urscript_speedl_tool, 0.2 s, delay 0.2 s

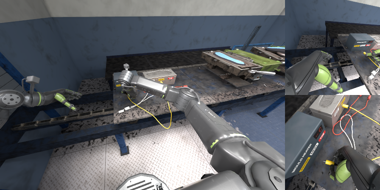R -113 438 499, -60 74 29, 80 51 33, 2, tips 17 34 106, 18 57 108, 6 45 63, -10 43 56, -22 42 51. L -355 372 363, 66 74 13, 29 -9 -95, 96, tips 15 12 123, 21 -106 124, 4 -106 125, -13 -107 122, -28 -104 102. Base. Camera 474, 0 67 75, 100 0 0

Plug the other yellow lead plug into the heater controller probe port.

speedl(in_tool([0.033, -0.032, 0.047, -0.04, 0.04, 0.20]), a=5) # right
rq_move(255) # right
set_thumb([-0.004, 0.011, -0.006]) # right
set_index([0.005, -0.008, -0.008]) # right
set_middle([0.000, 0.000, 0.000]) # right
set_ring([0.000, 0.000, 0.000]) # right
set_little([0.000, 0.000, 0.000]) # right
speedl(in_tool([0.000, 0.000, 0.000, 0.00, 0.00, 0.00]), a=5) # left
rq_move(0) # left
set_thumb([0.000, 0.000, 0.000]) # left
set_index([0.000, 0.000, 0.000]) # left
set_middle([0.000, 0.000, 0.000]) # left
set_ring([0.000, 0.000, 0.000]) # left
set_little([0.000, 0.000, 0.000]) # left
set_base([0.000, 0.000, 0.00])
